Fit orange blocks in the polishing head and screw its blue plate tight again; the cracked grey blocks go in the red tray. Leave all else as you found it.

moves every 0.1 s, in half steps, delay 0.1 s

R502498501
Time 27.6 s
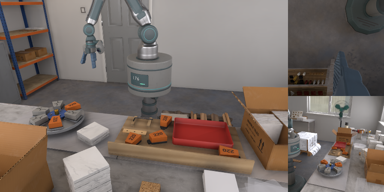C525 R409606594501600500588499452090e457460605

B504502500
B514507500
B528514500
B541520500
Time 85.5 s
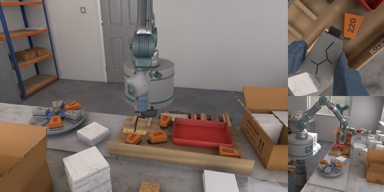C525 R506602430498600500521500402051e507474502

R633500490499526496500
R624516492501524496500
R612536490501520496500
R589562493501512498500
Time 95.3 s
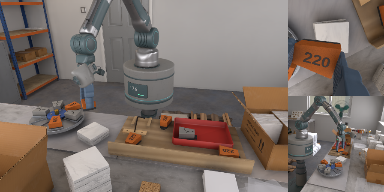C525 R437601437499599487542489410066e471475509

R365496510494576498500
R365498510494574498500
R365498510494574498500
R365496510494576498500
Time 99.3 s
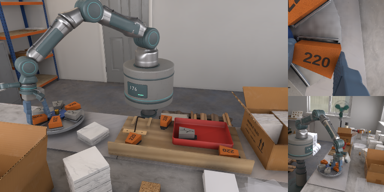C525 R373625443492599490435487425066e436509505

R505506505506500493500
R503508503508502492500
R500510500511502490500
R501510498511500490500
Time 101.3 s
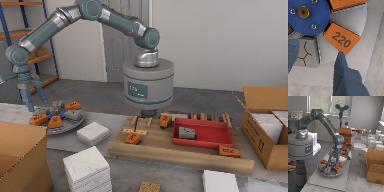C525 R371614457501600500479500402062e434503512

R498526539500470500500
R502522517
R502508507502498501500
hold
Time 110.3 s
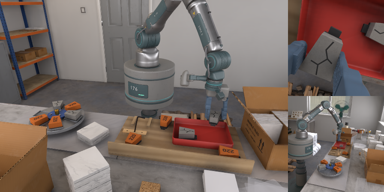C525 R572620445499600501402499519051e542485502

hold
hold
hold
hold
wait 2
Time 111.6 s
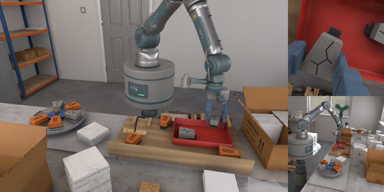C525 R573622445500600500402500520051e542486501

R500538500
R500548500498500499500
R499546502
R499532504
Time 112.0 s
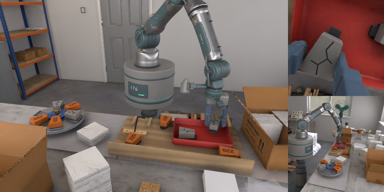C525 R573629444500600500402500520051e544491498

R499518502
hold
hold
R499500502498500499510
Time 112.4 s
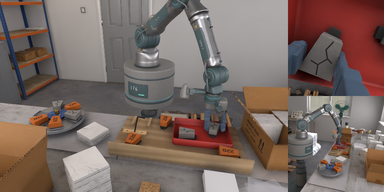C525 R573634444500600500402500520051e545494496

R499498502498500499508
hold
R499492504
R497478503
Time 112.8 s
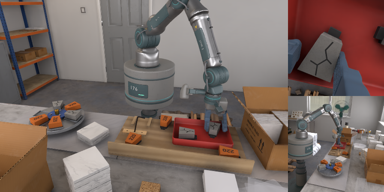C525 R573634444500600500402500520059e545494496

R495458505
R490436506500502500500
R483426510500510500517
R461444521500538500500
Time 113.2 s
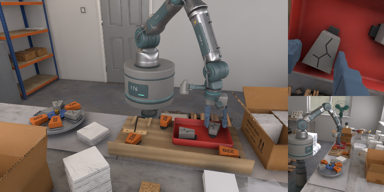C525 R572627445500600500402500520059e543489499

R435474534502570501500
R421496541502588501500
R418500543501592498500
R418498543500592500500
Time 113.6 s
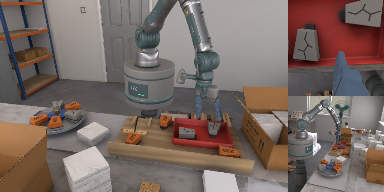C525 R559620451500600500422500563076e534479504

R418498544500594500500
R418498543502592501500
R418498543502592499500
R419496541501590498500
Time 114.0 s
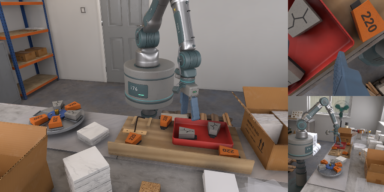C525 R543621459500600500476500597076e526474507

R423500542500586500500
R441510534500562500500
R463520521502534501500
R483518510502512501500
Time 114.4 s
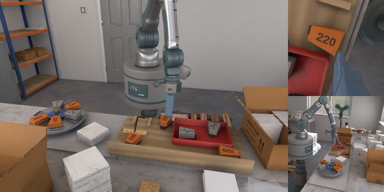C525 R530622467501600499528500596076e520472507

hold
R499498504499500502500
hold
hold
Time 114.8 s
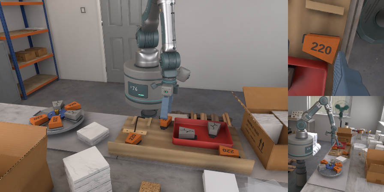C525 R529624467500600500530500595076e520472506

hold
R495514503
R490530506
R492538506
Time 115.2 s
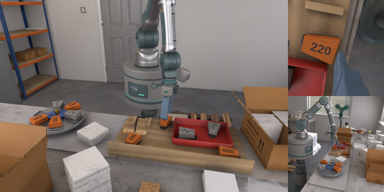C525 R528626467500600500530500595076e520473505

R495534503
R498528501
R498522499
R500510500
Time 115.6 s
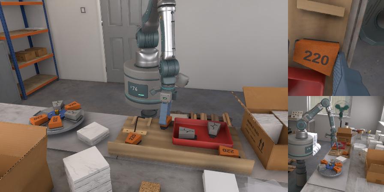C525 R527633467500600500530500595076e521479499

R500502500
hold
R499498502498500499460
R499498502498500499460
R499496502500500500460
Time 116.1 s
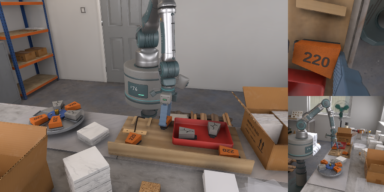C525 R527634467500600500530500595076e521479499

R499496502500500500460
R499496502500500500490
R499498502500500500490
R499494502500500500490
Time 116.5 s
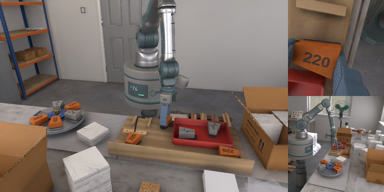C525 R527634467500600500530500595066e521479499

R499476502
R499456502
R497446503
R497450503
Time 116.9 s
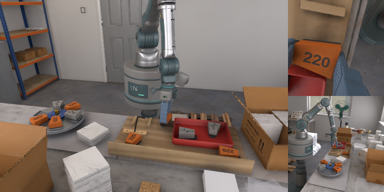C525 R527627467500600500530500595066e520475503

R499468502
R499484502
hold
hold
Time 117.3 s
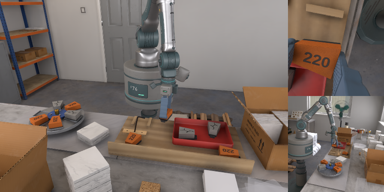C525 R527624467500600500530500595066e519472506

R489472503
R477442502498502499500
R454410502498512499500
R434402501496526499500
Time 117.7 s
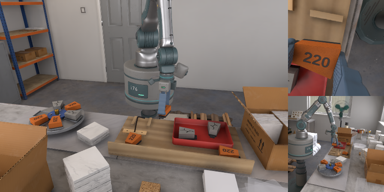C525 R523614467500600499533500594066e515466513

R407414498495550497500
R389440497493572496500
R382468500491588496500
R384486500489596495500
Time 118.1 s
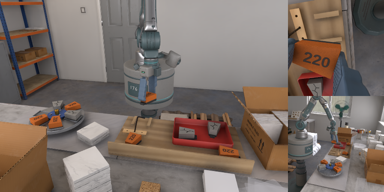C525 R503602467502600495571502571066e503459524

R387496505489598495500
R386498507489598495500
R384498507489598495500
R383498504489598495500
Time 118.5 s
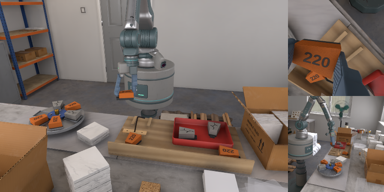C525 R481601468500599487599501511066e493458528

R384498502488598497500
R385498503490598497500
R385498503489598495500
R384498502489598495500
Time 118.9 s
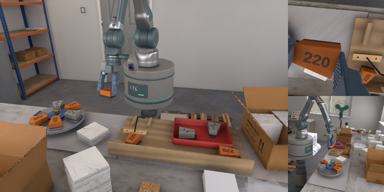C525 R461601468495598483588497453066e487458528

R384496502488598497500
R383496504490598497500
R385498505490598497500
R384498502489598495500
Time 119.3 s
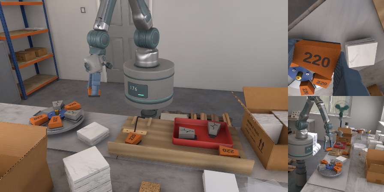C525 R435601469485597483531488406066e476461528

R385498503489598495500
R385496505491598496500
R387498505490598497500
R387498503490598497500
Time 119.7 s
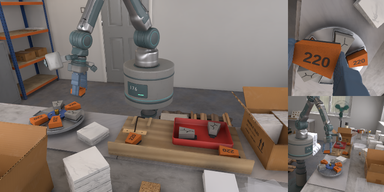C525 R412601470480597489465482408066e466466526

R387498503490598497500
R387496503491598496500
R387498505489598495500
R389500506489598495500
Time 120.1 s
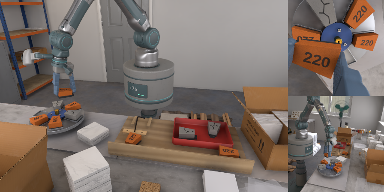C525 R393601471479598496419480445066e458472523

R389508504491596496500
R394520503493588496500
R408544503494566498500
R429564504496542501500
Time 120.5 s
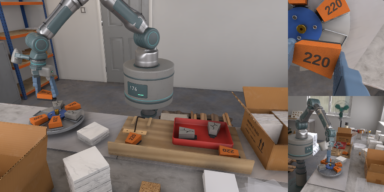C525 R368606472482598503402482510066e441487519

R454568502498518501500
R473558501
R490532499
hold
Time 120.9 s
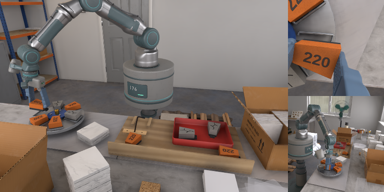C525 R361618472482598504403482518066e434498517

hold
hold
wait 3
R506496500
hold
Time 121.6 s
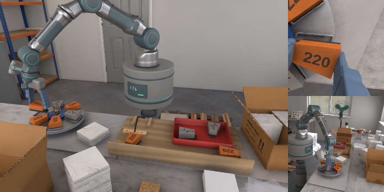C525 R361618472482598504403482518066e434498517

hold
hold
R502508501
R502518501
